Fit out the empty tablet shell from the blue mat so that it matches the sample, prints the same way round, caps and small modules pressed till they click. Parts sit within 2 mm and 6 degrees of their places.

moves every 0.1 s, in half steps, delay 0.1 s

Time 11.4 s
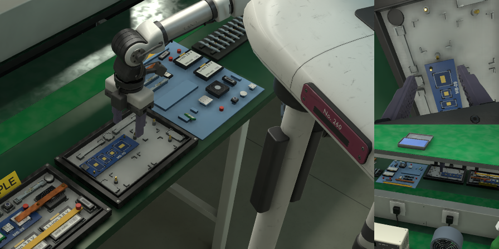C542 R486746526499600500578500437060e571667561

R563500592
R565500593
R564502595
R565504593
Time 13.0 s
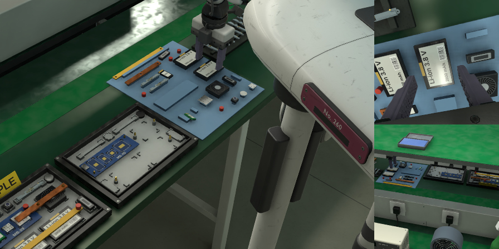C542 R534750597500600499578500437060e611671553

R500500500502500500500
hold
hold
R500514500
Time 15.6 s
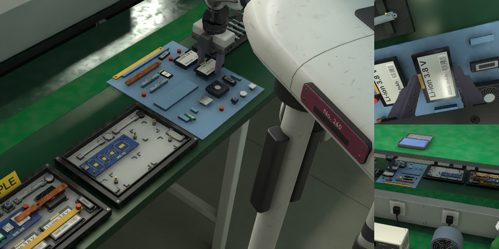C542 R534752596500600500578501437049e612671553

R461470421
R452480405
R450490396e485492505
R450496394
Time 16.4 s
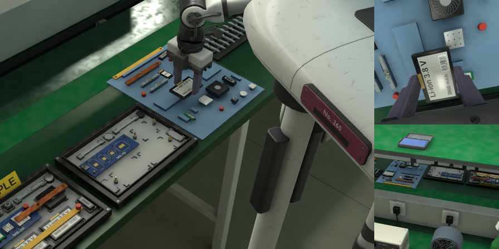C542 R515746556500600500577500437049e602665556

R450504396
R450504394
R448506394
R448506396
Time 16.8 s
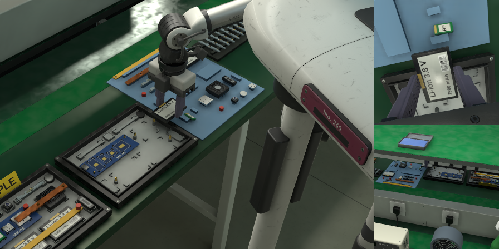C542 R504747534500600500577500437049e586665560

R450506396
R450506396
R451508398
R454508405e396522491
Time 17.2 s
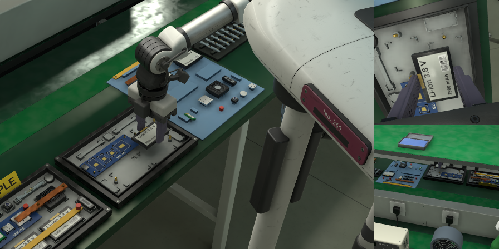C542 R494748512500600501577500437049e563666561

R459508420e414522491
R468506438e433512488
R484504466
R494500489
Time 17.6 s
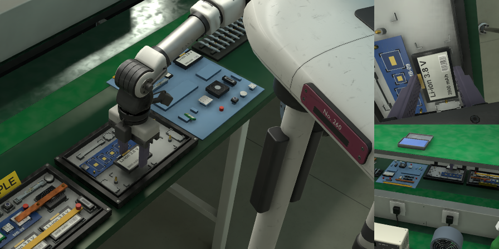C542 R486750496500600500578500437049e548669558

hold
hold
R500510500
R502522500
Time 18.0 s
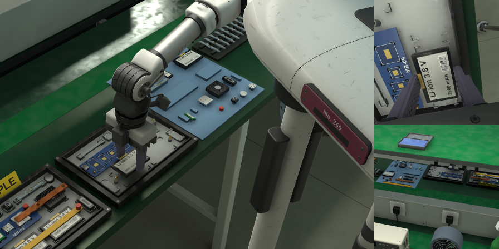C542 R486750496500600500577500437049e548670558

R500526500
R500524502
R500518500
R500514500
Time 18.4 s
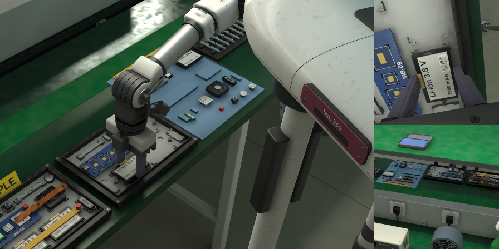C542 R486756496500600500577500437049e547672558

hold
R500502500
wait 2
R500500500500500500510
R500500500500500500503
R500490500
R500470500
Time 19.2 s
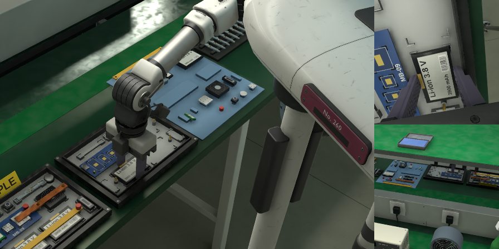C542 R486756496500600500577500437049e547673558

R505458515
R514460542
R523470570
R528482591
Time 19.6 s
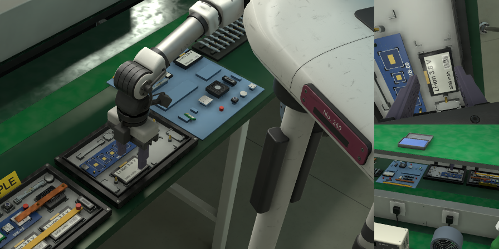C542 R488748502500600500578500437052e557668560

R530490602
R532494604
R532496604
R531498606
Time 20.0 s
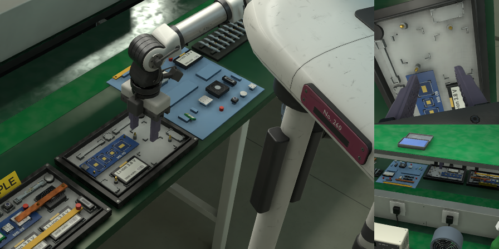C542 R494746523500600500577500437052e576666561

R531500606
R533502607
R534502605
R532502604
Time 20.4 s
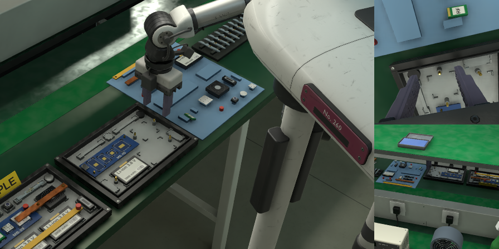C542 R501746546500600500578500437052e589667560

R532504604
R532504604
R531504606
R531504606
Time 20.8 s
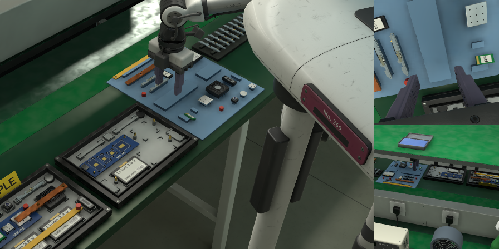C542 R507747568500600500578500437052e596668559

R532506604
R532506604
R532508602
R531508600
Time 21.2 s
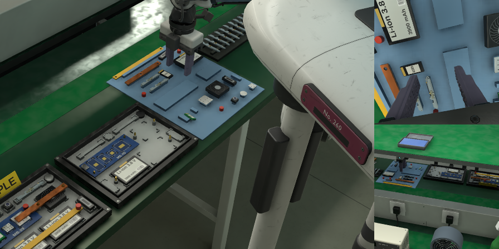C542 R514749590500600499577500437052e597672559

R525506589
R520506573
R515504548
R508502522
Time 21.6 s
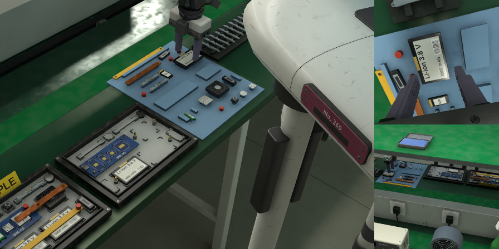C542 R519750608500600499577499437052e594674560

hold
hold
hold
hold
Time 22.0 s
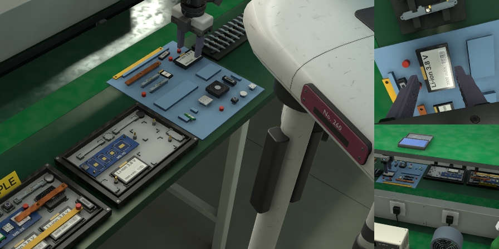C542 R520750609500600500578500437052e594674560

R500506500500500500507
R500514500
R500520498
R498518500
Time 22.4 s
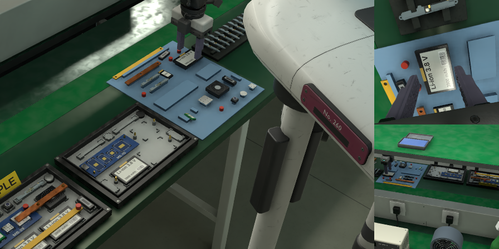C542 R520753609500600500578500437055e594676560

R500514500
R500512500
R500512500
R500514500
